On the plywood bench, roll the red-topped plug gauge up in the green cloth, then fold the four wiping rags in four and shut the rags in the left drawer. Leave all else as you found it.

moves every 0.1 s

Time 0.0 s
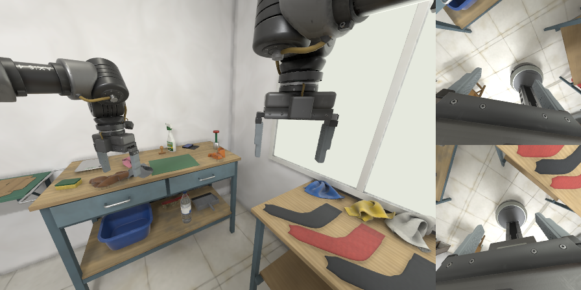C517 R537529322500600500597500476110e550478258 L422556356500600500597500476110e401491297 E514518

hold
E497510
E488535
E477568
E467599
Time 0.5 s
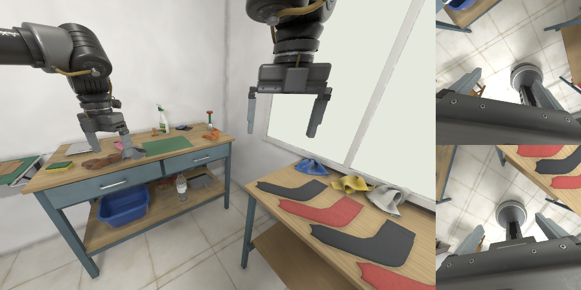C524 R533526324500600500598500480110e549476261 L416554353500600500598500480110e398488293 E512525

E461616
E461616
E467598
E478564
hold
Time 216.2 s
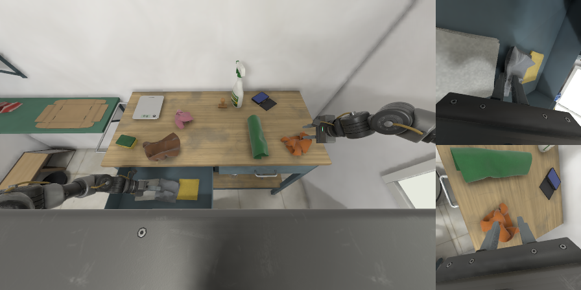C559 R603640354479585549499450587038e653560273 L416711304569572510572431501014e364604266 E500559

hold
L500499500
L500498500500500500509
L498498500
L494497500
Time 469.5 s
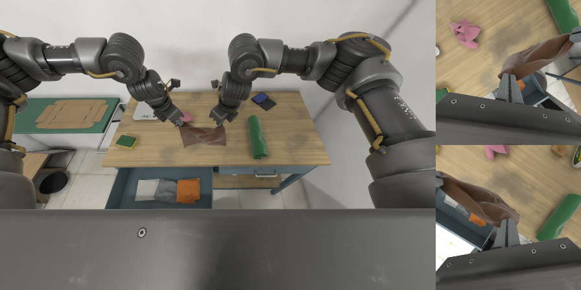C559 R501617349480596519570500572002e574546334 L461616348519596520571500430002e390538322 E500559

hold
hold
hold
hold
hold
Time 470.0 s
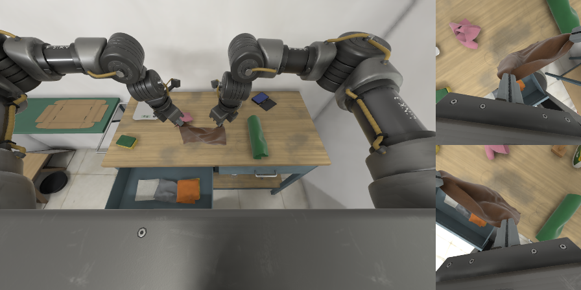C559 R501617349480596519570500572002e574546334 L461616348519596520571500430002e390538322 E500559

hold
hold
hold
hold
hold
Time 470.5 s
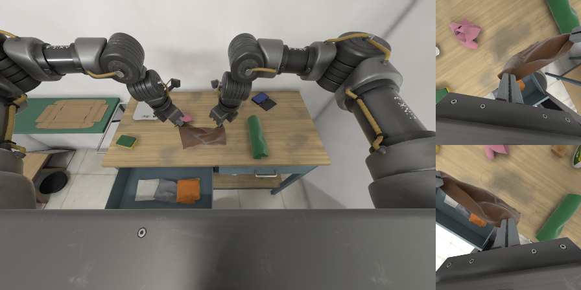C559 R501617349480596519570500572002e574546334 L461617348519596520571500430002e390538322 E500559

hold
hold
hold
hold
hold
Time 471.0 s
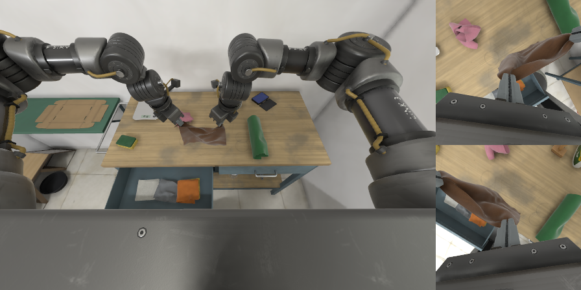C559 R501617349480596519570500572002e574546334 L461617348519596520571500430002e390538322 E500559

hold
hold
hold
hold
hold
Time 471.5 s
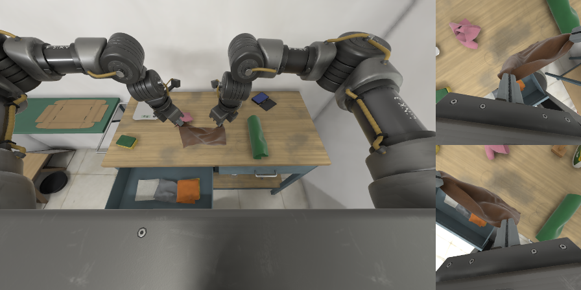C559 R501617349480596519570500572002e574546334 L461616348519596520571500430002e390538322 E500559

hold
hold
hold
hold
hold
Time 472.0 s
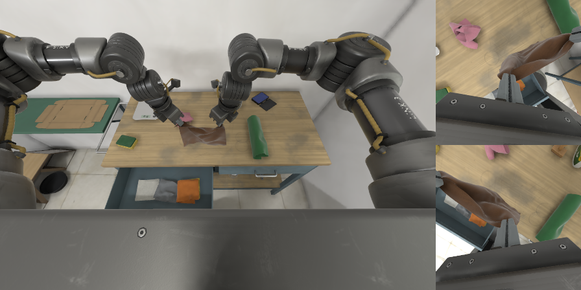C559 R501617349480596519570500572002e574546334 L461617348519596520571500430002e390538322 E500559

hold
hold
hold
hold
hold
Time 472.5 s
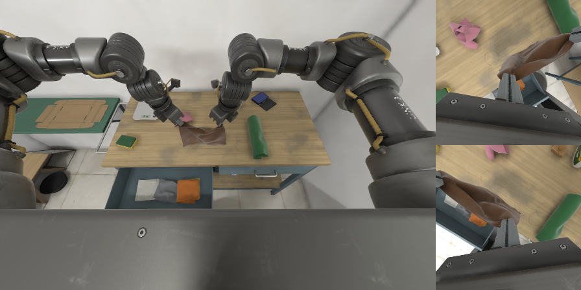C559 R501617349480596519570500572002e574546334 L461617348519596520571500430002e390538322 E500559

hold
hold
hold
hold
hold
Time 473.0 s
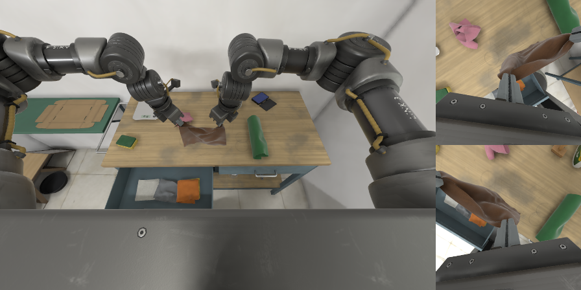C559 R501617349480596519570500572002e574546334 L461617348519596520571500430002e390538322 E500559

hold
hold
hold
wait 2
R500500497e501497500 L500501497
R501501494501500500500e502494500 L500503493
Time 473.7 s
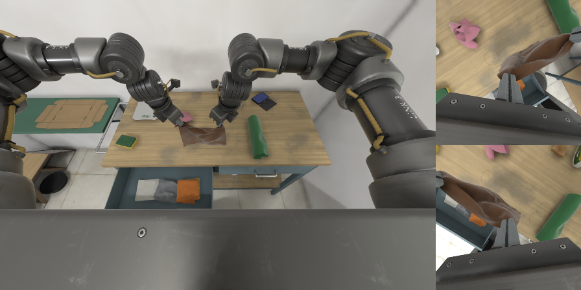C559 R501617348480596519570500572002e574545334 L461616348519596520571500430002e390538322 E500559

R501503489e501490499 L499505488
R502506485501500501500e501489499 L498507484501500499500
R502511481e501490499 L498512482
R502512482501500501500e500492500 L498513483501500499500
R502517486e498496500 L498519486
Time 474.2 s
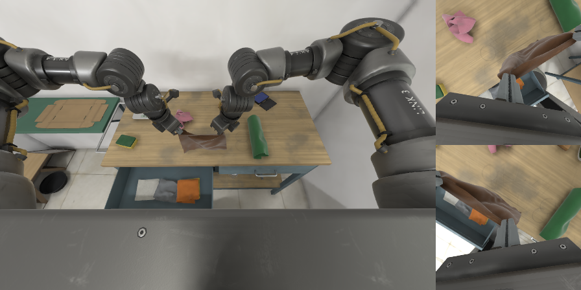C559 R502622341479596521570500572002e574541334 L460622340520596521571500430002e388542321 E500559

R502517493e498501500 L498518493
R502518499 L499519499
R502516504 L499516504
R502513512 L499513511
R501511518 L499510518
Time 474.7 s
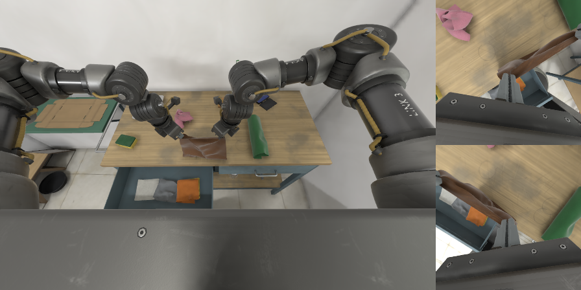C559 R503629342479596521570500572002e574543334 L460629342520596521571500430002e387547321 E500559

R501509521 L500509522
R500510522 L500510522
R500511522 L499511521
R500513521e501516500 L499512521
R501514520e502515500 L499514520501500500500
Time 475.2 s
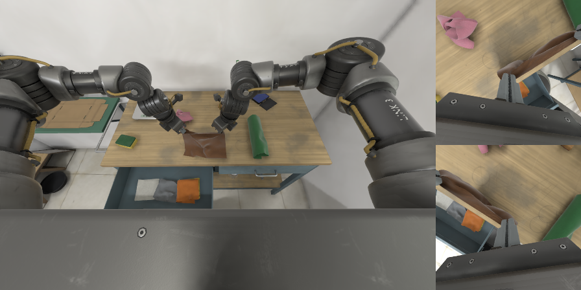C559 R502635353479596520570500572002e575549334 L460635352521596520571500430002e389552322 E500559

R501515520501500501500 L500516520
R501516520 L500516520501500499500
R500516520 L499516519e506508502
R500516519501500500500 L499516519e506508502
R500516519 L499516519501500500500e506508502
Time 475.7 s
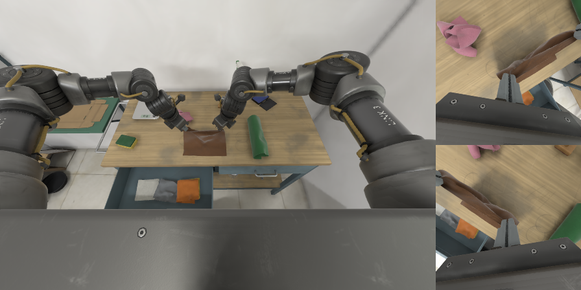C559 R502643363478595521570500572002e573555334 L460644362522595521571499430002e392557323 E500559

R501517519501500501500 L499517519e507511502
R501517519 L500516519502500499500e507510502
R501517519501501501500 L500517519
R500517518 L499517519
R500516518502500500500 L499517518501500499500
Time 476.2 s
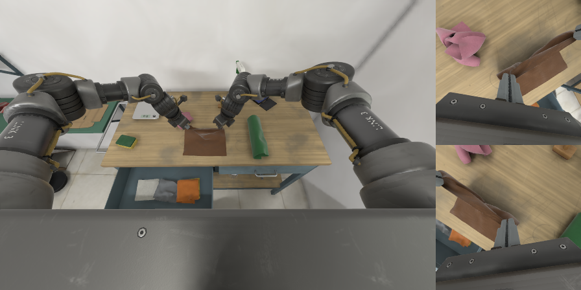C559 R502652372477595522570500571002e570561333 L460652372523595523571500430002e396563324 E500559

R500517518 L499517517
R501515516501500501500 L499515516
R500513514501500501500 L500512514501499500500
R501509510 L500509510
R501505506 L500505506501500500500
